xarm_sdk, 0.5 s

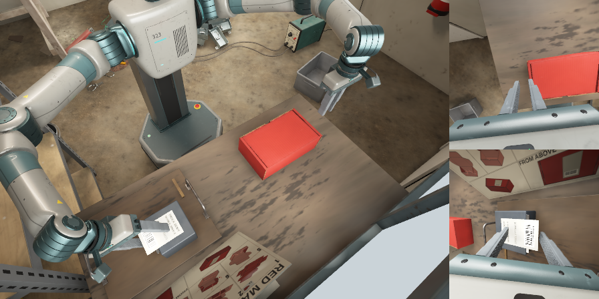R 700 -464 92, 13 45 -88, -24 -85 -47, 83. L 746 215 175, 0 0 -100, -12 -99 0, 24. Base. Camera 940 -400 811, -39 33 -86, 64 77 0
right.set_servo_cartesian([700.1, -463.8, 91.8, -151.8, -0.1, -16.1])
right.set_gripper_position(550)
left.set_servo_cartesian([746.1, 214.8, 175.1, -180.0, 0.1, -6.9])
left.set_gripper_position(157)
base.move(0.0, 0.0, 0.0)

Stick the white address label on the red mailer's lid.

right.set_servo_cartesian([696.8, -474.3, 111.9, -151.7, 0.0, -16.1])
right.set_gripper_position(341)
left.set_servo_cartesian([746.0, 214.9, 175.1, -180.0, 0.1, -6.9])
base.move(0.0, 0.1, 0.0)
